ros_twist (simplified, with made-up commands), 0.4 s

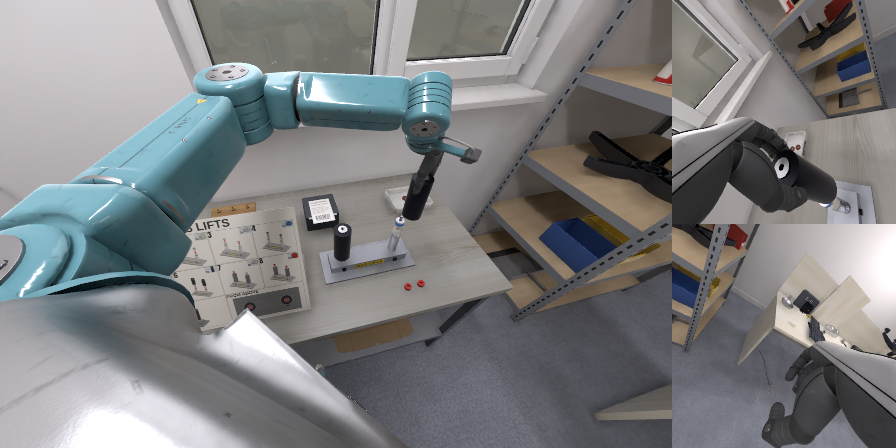R 503 -379 281, 0 0 -100, 41 -91 0, 22, tips 16 21 106, 17 72 108, 6 44 74. L 586 133 317, 1 1 -100, -100 -4 -1, 43, tips 15 -16 124, 23 -74 125, 6 -73 126. Base. Head 36 48. Camera 122 46 640, 54 39 -74, 59 -81 0

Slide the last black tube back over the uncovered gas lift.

right_twist: {linear: {x: 0.000, y: 0.000, z: 0.000}, angular: {x: 0.00, y: 0.00, z: 0.00}}
right_gripper: {position: 0.022}
right_thumb: {thumb_x: 0.000, thumb_y: 0.000, thumb_z: 0.000}
right_index: {index_x: 0.000, index_y: 0.000, index_z: 0.000}
right_middle: {middle_x: 0.000, middle_y: 0.000, middle_z: 0.000}
left_twist: {linear: {x: -0.005, y: 0.039, z: -0.030}, angular: {x: 0.00, y: 0.00, z: 0.00}}
left_gripper: {position: 0.028}
left_thumb: {thumb_x: 0.000, thumb_y: 0.000, thumb_z: 0.000}
left_index: {index_x: 0.000, index_y: 0.000, index_z: 0.000}
left_middle: {middle_x: 0.000, middle_y: 0.000, middle_z: 0.000}
cmd_vel: {linear: {x: 0.000, y: 0.000}, angular: {z: 0.000}}
head: {pan: 0.00, tilt: 0.00}
